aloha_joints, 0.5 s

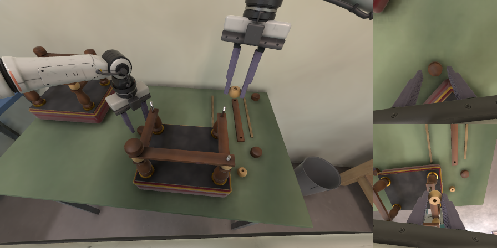R joints 104 30 -92 76 -65 102 -108, 476 -145 261, -24 10 -97, -37 -93 -1, 32. L joints 89 31 -105 81 -88 75 -89, 526 175 56, 0 0 -100, 65 -76 0, 60. Torso joints 378. Base. Camera 145 -2 540, 62 -2 -79, -3 -100 0
[1.559, 0.537, -1.836, 1.416, -1.538, 1.305, -1.558, 0.47, 1.809, 0.515, -1.600, 1.332, -1.138, 1.787, -1.893, 0.25, 0.378, 0.000, 0.000, 0.000]

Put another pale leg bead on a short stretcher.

[1.494, 0.517, -1.855, 1.374, -1.574, 1.246, -1.567, 0.47, 1.803, 0.537, -1.616, 1.444, -1.117, 1.698, -1.826, 0.00, 0.377, 0.000, 0.000, 0.000]
